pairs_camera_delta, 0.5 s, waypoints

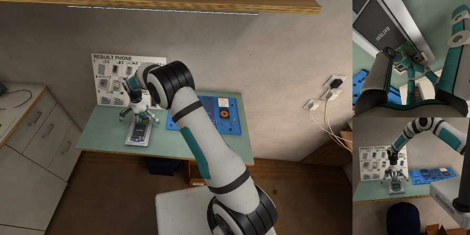R -201 -1 991, 0 61 79, 9 -79 61, 9, tips 0 -12 132, 105 -34 135, 7 10 133, -7 10 132, -105 -34 135. Base. Camera 817, 0 -61 -80

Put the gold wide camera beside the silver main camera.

position x=+0 y=+4 z=+6 rotation rx=+0.0 ry=+0.3 rz=+0.4 grip=-2 thumb thumb_x=+0 thumb_y=+1 thumb_z=+0 index index_x=+0 index_y=+0 index_z=+0 middle middle_x=-1 middle_y=+0 middle_z=+0 ring ring_x=+1 ring_y=-1 ring_z=-1 little little_x=+0 little_y=+0 little_z=+0 | base forward=+0 left=+0 turn_left=+0.0
